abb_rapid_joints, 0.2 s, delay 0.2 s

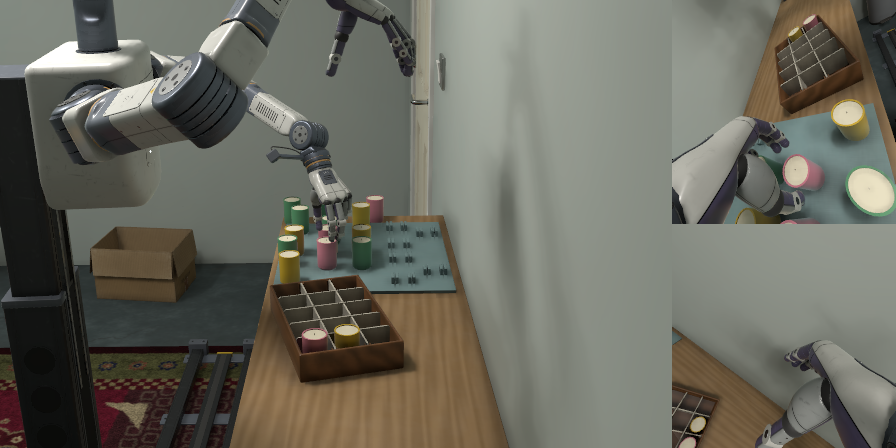R joints 112 52 -67 102 -97 103 -132, 519 -247 549, 0 0 -100, 100 0 0, 96, tips 15 -12 123, 21 106 124, 4 106 125, -13 107 122, -28 104 102. L joints 67 67 -93 109 93 -37 -32, 465 233 99, 0 0 -100, -43 90 0, 60, tips 15 -9 125, 23 -84 126, 7 -84 126, -10 -40 66, -22 -39 60. Torso joints 783. Base. Camera 393 -1598 786, 5 94 -34, 100 -6 -2
T_ROB_R: MoveAbsJ [111.7,51.6,-66.7,102.2,-97.1,102.8,-132.2], vmax, fine, tool0;
T_ROB_R: g_MoveTo 96.0;
T_ROB_R: Set_thumb [14.9,-12.0,123.1];
T_ROB_R: Set_index [21.1,105.7,124.2];
T_ROB_R: Set_middle [3.9,106.3,125.3];
T_ROB_R: Set_ring [-12.5,106.7,121.6];
T_ROB_R: Set_little [-28.1,104.4,102.2];
T_ROB_L: MoveAbsJ [67.2,67.4,-92.7,109.1,92.9,-37.1,-32.2], vmax, fine, tool0;
T_ROB_L: g_MoveTo 60.1;
T_ROB_L: Set_thumb [14.5,-9.1,124.5];
T_ROB_L: Set_index [23.3,-84.2,125.6];
T_ROB_L: Set_middle [6.7,-84.1,125.7];
T_ROB_L: Set_ring [-9.9,-39.9,66.0];
T_ROB_L: Set_little [-21.6,-39.2,59.6];
Set_torso [783.4];
Set_base [0.0,0.0,0.0];

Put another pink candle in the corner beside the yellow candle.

T_ROB_L: MoveAbsJ [64.9,66.0,-93.1,106.8,93.0,-35.1,-34.6], vmax, fine, tool0;
T_ROB_L: g_MoveTo 44.6;
T_ROB_L: Set_thumb [15.2,-16.8,124.5];
T_ROB_L: Set_index [23.3,-75.9,125.6];
T_ROB_L: Set_middle [6.6,-74.2,125.7];
T_ROB_L: Set_ring [-9.9,-39.9,65.8];
T_ROB_L: Set_little [-21.5,-39.2,59.0];
Set_base [0.0,0.1,0.0];
